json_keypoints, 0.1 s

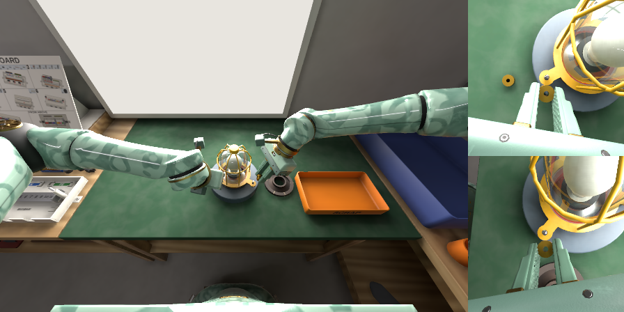R 457 -91 86, -12 41 -91, 95 30 1, 19. L 437 76 87, 43 -9 -90, -23 -97 -1, 19. Base. Head 0 49. Camera 163 0 525, 66 0 -75, 0 -100 0
{"right": {"points": [470.7, -140.4, 194.8, 438.3, -97.1, 86.0, 475.1, -85.6, 86.4]}, "left": {"points": [385.6, 87.2, 195.3, 432.4, 57.6, 87.1, 441.2, 95.2, 87.5]}, "base": [0.0, 0.0, 0.000], "head": [-0.001, 0.851]}

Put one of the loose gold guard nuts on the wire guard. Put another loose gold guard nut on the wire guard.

{"right": {"points": [468.2, -129.9, 195.3, 444.6, -83.9, 86.6, 463.8, -77.9, 86.8]}, "left": {"points": [396.1, 85.6, 194.8, 445.0, 65.0, 86.7, 449.5, 84.7, 86.9]}, "base": [-0.1, 0.0, 0.000]}
